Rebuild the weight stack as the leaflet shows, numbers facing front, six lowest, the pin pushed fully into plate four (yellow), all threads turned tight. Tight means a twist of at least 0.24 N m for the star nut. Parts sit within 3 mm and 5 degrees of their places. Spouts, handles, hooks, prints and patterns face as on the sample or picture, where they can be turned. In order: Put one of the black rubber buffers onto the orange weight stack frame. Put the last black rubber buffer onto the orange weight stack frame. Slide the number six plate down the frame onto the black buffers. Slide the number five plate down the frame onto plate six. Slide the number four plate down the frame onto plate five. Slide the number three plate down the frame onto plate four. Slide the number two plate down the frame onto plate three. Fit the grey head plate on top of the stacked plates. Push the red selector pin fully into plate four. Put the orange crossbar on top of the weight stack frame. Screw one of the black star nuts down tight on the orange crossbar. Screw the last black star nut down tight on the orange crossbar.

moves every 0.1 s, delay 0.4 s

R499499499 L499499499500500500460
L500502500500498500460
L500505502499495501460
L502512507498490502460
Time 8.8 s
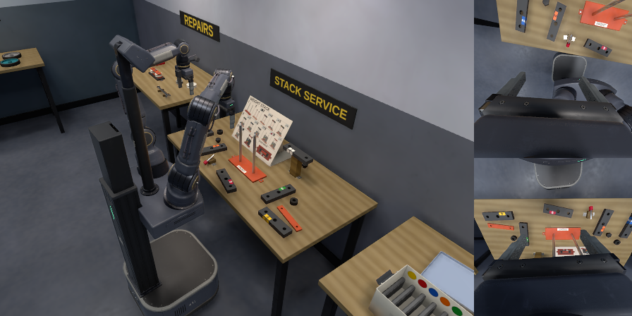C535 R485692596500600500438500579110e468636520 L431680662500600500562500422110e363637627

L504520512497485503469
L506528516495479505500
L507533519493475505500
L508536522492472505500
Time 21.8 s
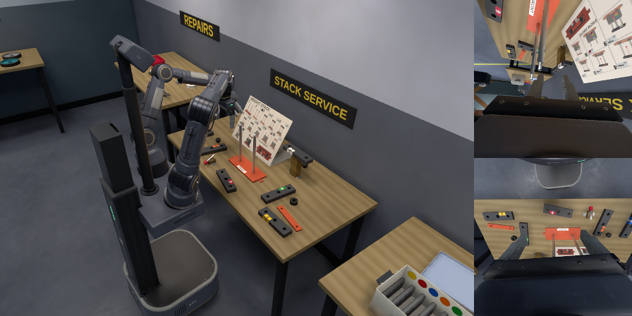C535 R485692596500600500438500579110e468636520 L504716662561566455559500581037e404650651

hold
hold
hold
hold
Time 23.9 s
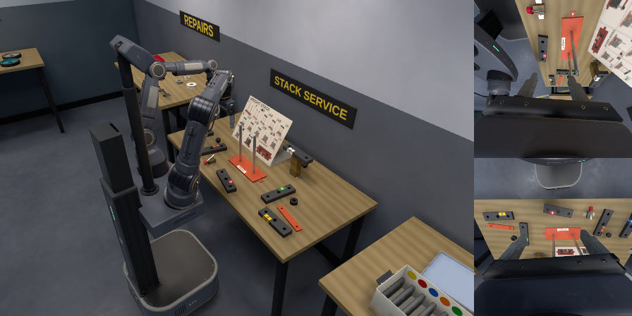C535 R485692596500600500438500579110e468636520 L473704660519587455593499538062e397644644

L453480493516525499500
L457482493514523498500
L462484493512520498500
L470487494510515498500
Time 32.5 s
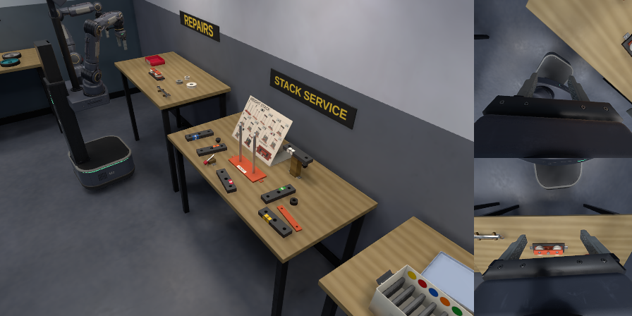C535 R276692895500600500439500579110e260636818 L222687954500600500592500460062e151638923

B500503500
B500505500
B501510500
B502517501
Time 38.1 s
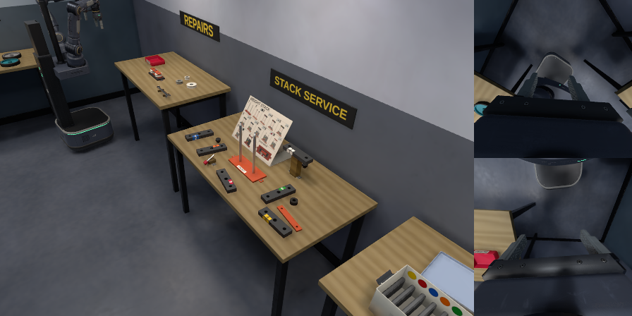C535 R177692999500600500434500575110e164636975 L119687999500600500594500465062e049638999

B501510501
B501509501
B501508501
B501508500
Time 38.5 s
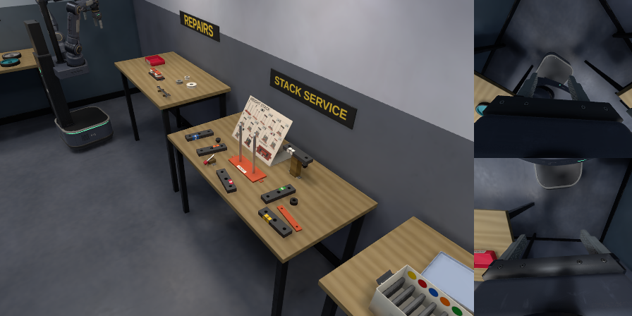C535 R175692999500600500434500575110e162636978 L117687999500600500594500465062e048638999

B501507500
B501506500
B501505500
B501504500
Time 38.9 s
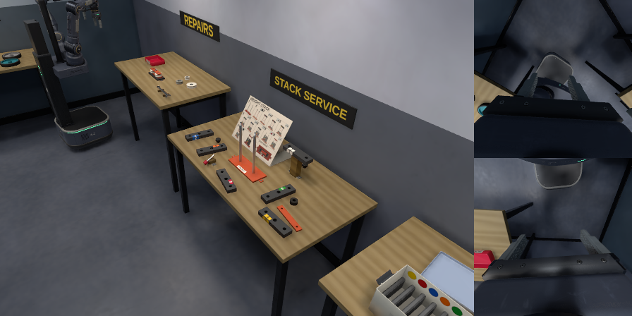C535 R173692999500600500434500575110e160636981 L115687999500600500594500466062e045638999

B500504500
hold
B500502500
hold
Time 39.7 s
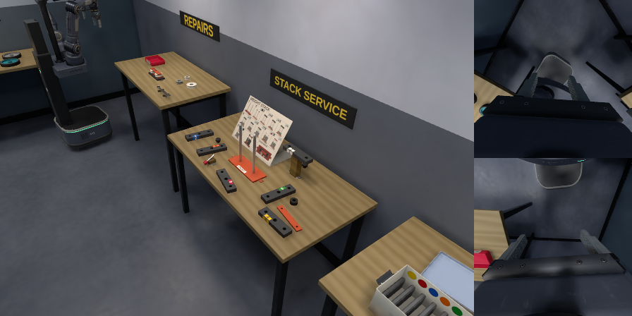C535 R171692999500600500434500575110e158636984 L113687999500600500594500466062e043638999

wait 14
B503500500
B513500500
B527499500
B541499500
B552499500
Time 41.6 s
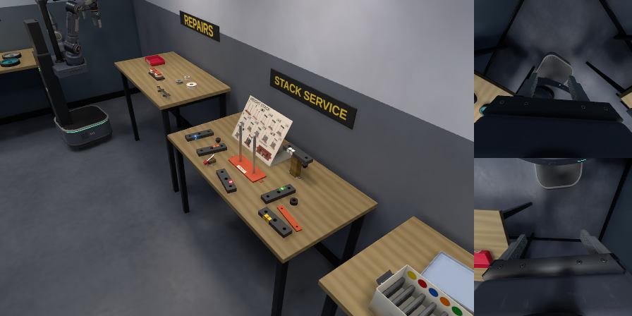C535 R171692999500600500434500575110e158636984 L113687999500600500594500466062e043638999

B559499500
B560498500
B556498500
B549499500
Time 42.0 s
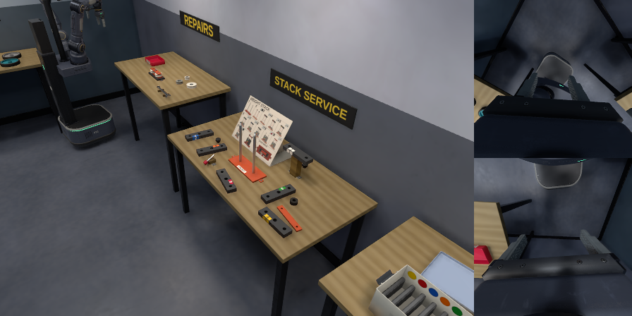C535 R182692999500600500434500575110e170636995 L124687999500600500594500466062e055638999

B539500500
B525500500
B511500500
B507502502
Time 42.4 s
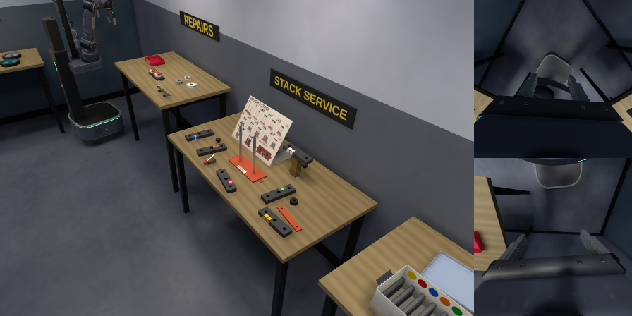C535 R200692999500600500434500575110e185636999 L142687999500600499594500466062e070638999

B514506504
B527512507
B539517510
B547520513
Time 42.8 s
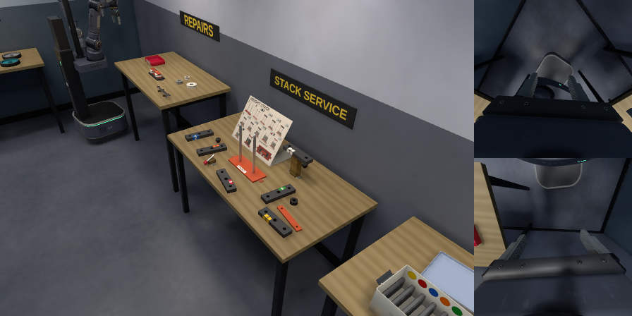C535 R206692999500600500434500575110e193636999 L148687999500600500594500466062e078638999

B552522515
B557525516
B560527516
B562528517
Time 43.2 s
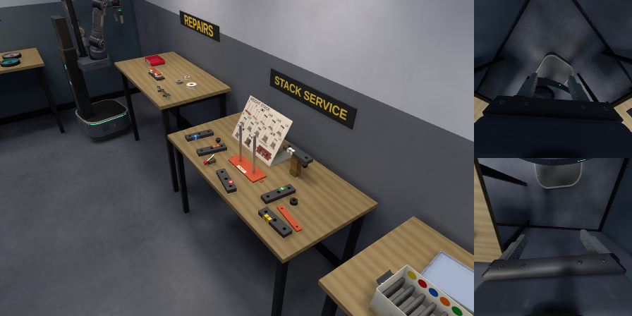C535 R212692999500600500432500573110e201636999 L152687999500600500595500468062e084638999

B561527517
B557525516
B553523515
B547520513
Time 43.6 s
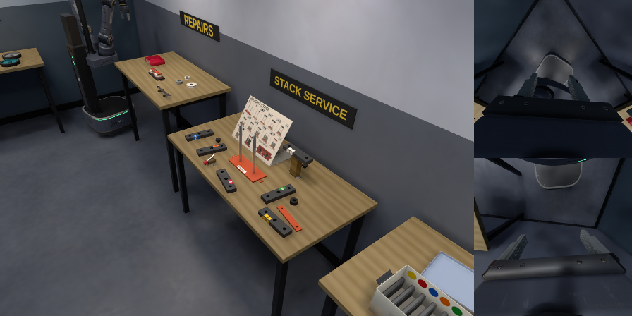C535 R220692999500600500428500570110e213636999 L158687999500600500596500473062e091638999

B539517511
B528512508
B518508505
B507503502
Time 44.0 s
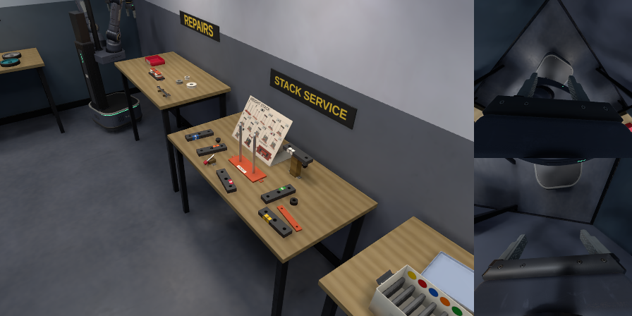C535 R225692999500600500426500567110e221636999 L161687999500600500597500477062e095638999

hold
hold
hold
hold
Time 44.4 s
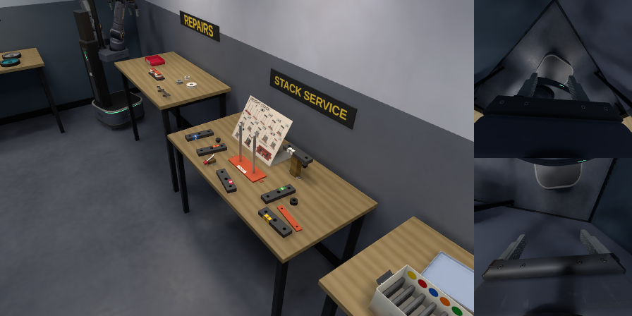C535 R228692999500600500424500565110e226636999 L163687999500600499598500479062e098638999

hold
hold
hold
R499500499 L500500499
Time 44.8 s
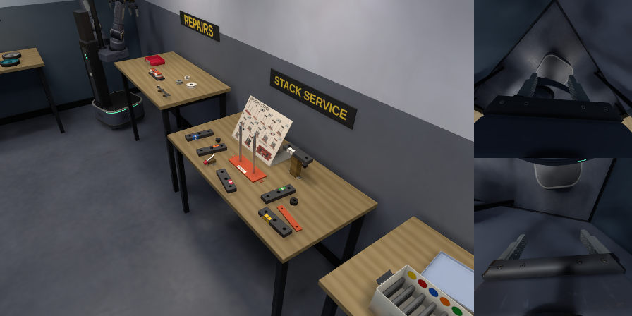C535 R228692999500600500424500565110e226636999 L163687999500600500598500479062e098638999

R500503499e500503500 L500503499e500503500
R500506499e500507500 L499506499e500507500
R500509499e500511500 L499509499e500511500
R499513499e500514500 L499512499e500514500
R499516499e500517500 L500516499e500517500
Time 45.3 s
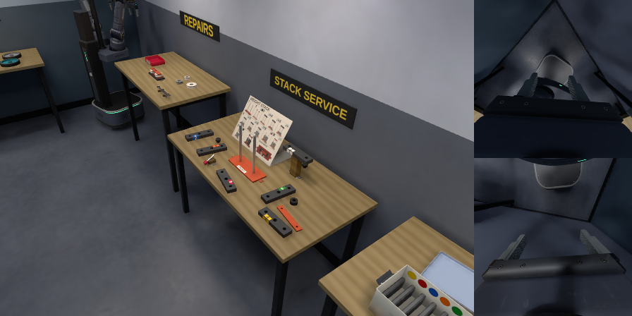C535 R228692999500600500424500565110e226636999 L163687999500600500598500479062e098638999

R499519499e500520500 L500520498e500520500
R500522499e500522500 L500522498e500522500
R500524498e500522500 L499524499e500522500
R499526498e500522499 L499526499e500522500
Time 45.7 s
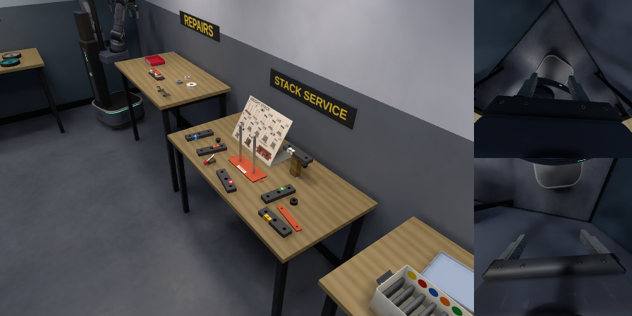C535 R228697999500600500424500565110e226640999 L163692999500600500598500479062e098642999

R499524499e500521500 L499524499e500521500
R499522499e500521500 L500521499e500521500
R500520499e500521500 L500520499e500521500
R500520499e500521500 L499520499e500521500
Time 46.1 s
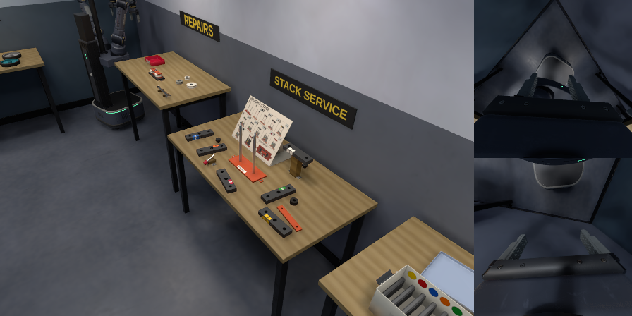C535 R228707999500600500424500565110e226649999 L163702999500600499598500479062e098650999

R500520499e500521500 L499520499e500521500
R499520499e500522500 L499520499e500522500
R499521499e500522500 L500520499e500522500
R499522499e500522500 L500521499e500522500
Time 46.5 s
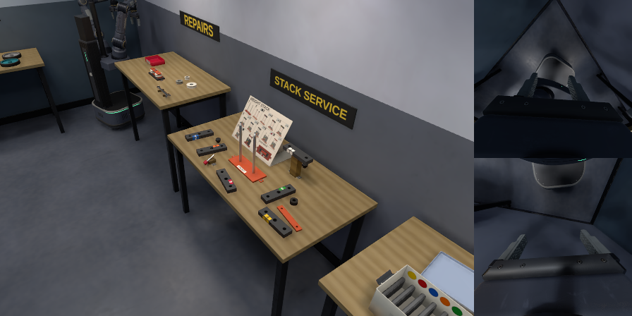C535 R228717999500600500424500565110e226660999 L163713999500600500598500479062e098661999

R500520499e500521500 L500520499e500521500
R500519499e500521500 L499520499e500521500
R500521499e500521500 L499521499e500521500
R499521499e500521500 L499521499e500521500
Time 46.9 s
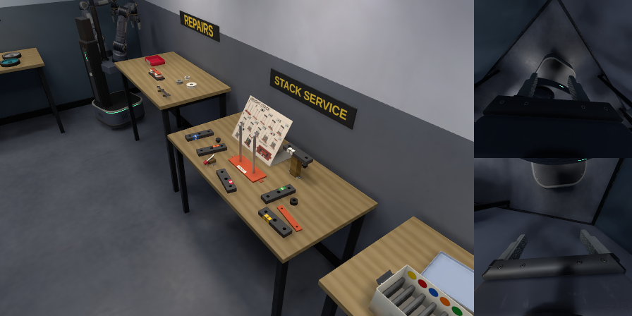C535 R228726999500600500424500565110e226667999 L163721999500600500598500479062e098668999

R499520499e500521500 L500520499e500521500
R499520499e500522500 L500520499e500522500
R500521499e500521500 L500521499e500521500
R500522499e500521500 L499521499e500521500
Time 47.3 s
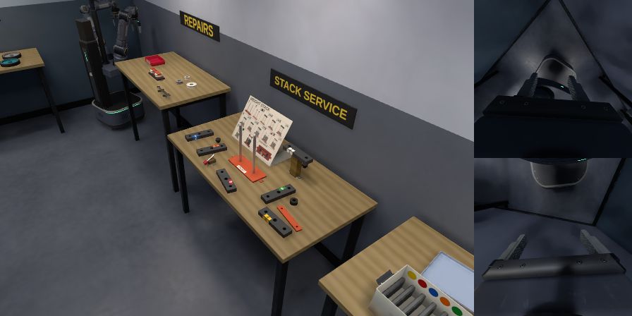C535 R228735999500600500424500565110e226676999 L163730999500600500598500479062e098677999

R500520499e500521500 L499520499e500521500
R499519499e500521500 L499519499e500521500
R499520499e500521500 L500520499e500521500
R500519499e500521500 L500519499e500521500
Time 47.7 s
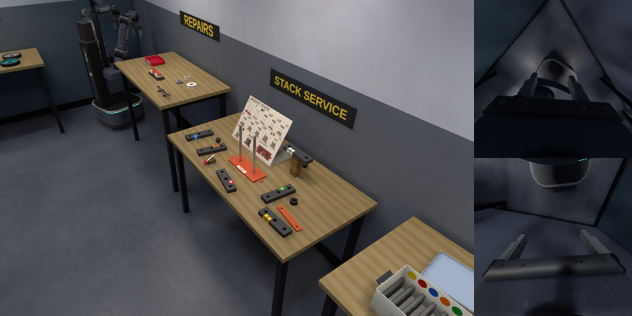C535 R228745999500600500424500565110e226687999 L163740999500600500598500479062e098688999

R500521499e500521500 L500521499e500521500
R500521499e500522500 L499521499e500521500
R499521499e500521500 L499521499e500521500
R499519499e500521500 L500519499e500521500
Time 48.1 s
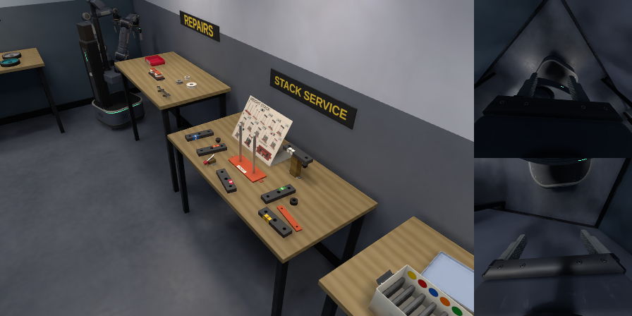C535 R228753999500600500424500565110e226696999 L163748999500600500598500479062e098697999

R500520499e500521500 L500520499e500521500
R500520499e500520500 L500520499e500520500
R500521499e500521500 L499521499e500521500
R499520499e500521500 L499520499e500521500
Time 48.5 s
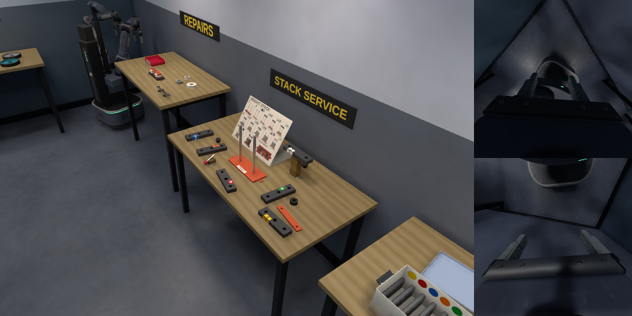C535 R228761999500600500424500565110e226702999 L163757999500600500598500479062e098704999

R500520499e500521500 L500520499e500521500
R500519499e500521500 L500519499e500521500
R500521499e500521500 L500520499e500521500
R499521499e500521500 L499520499e500521500
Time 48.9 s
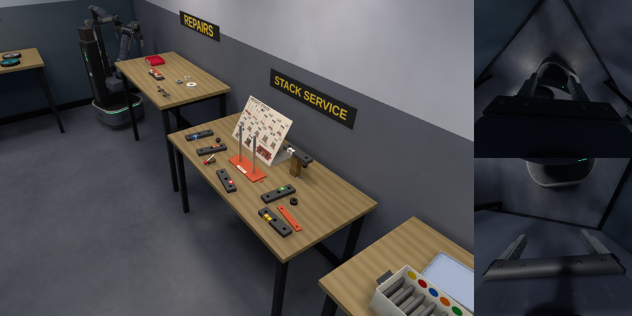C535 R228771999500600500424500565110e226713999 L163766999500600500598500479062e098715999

R499520499e500521500 L500520499e500521500
R500520500e500521500 L500520499e500521500
R500519500e500521500 L500519499e500521500
R500517499e500521500 L499517500e500521500
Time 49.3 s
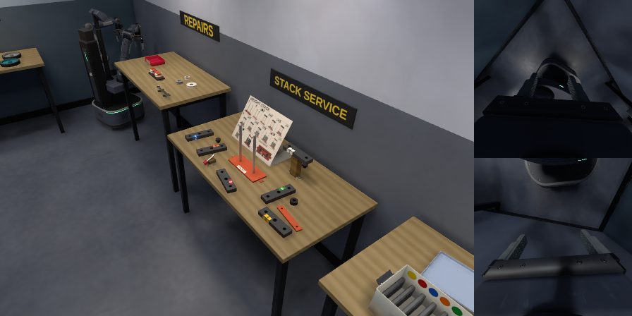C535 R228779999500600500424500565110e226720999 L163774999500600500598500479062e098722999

R499514499e500521500 L499514500e501521501
R499510499e500515500 L500510499e501515501
R500507499e500509500 L500507499e500509500
R500504499 L500504499
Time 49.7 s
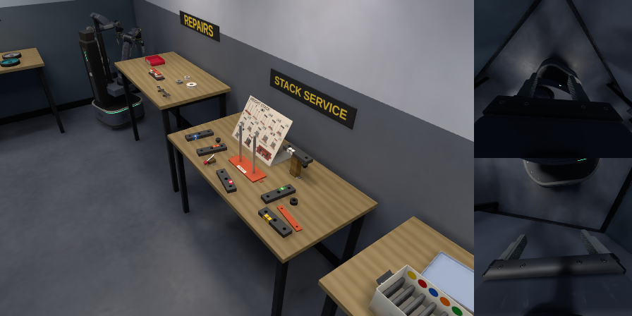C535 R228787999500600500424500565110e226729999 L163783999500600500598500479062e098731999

hold
hold
hold
L499501499
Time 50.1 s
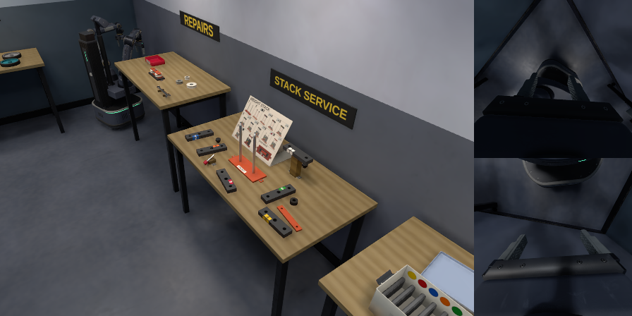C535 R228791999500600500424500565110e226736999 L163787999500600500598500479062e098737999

R500505500e500506500 L499505499e500506500
R500513500e500514500 L499513499e500514500
R500521499e500520500 L500520500e500520500
R499524499e500522500 L500523500e500522500
R499522499e500522500 L500522499e500522500
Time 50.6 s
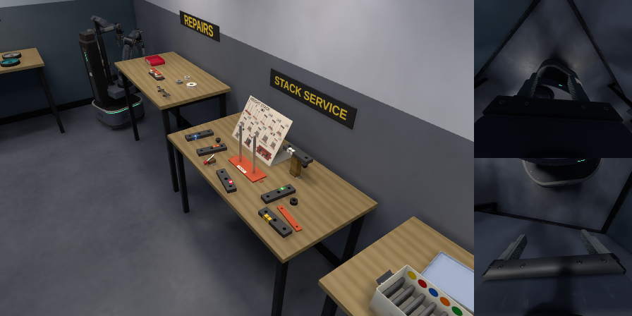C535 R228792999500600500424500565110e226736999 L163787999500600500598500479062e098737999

R500516499e500520500 L500516499e500520500
R500508499 L500508499
hold
hold
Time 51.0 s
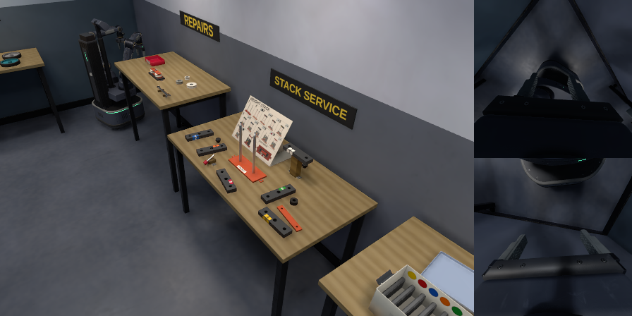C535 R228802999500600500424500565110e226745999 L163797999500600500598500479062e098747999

hold
hold
R502504496500499500500
R505510491499497501500
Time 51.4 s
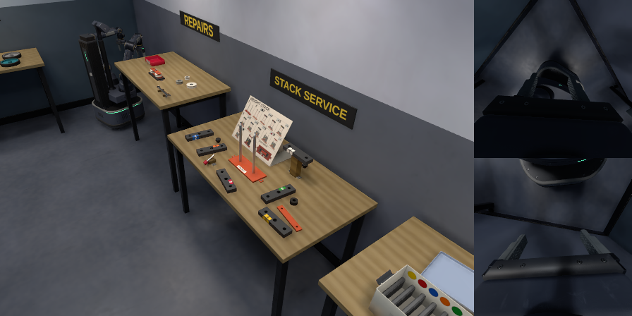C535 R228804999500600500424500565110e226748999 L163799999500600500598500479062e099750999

R511519484497493502500
R516527478496490503500
R520534472495488504500
R522538469495487504500
R523541468494487503500
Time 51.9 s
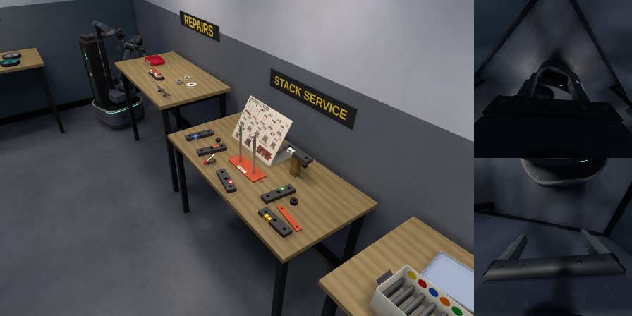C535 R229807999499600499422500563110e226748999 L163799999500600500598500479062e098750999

R523541468494487503500
R524541469493487503500
R524541469493487502500
R523540471493487502500
